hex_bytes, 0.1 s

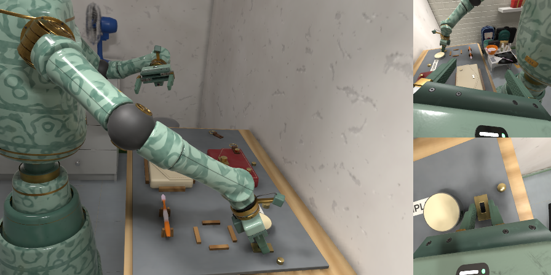R 223 607 696, 49 87 6, 13 0 -99, 29. L -150 366 1180, 0 31 -95, -96 26 8, 110. Base. Camera 1396, 5 41 91, 99 -12 0

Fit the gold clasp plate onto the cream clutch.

82578B73783980179DFFF800800800800800800000800800800
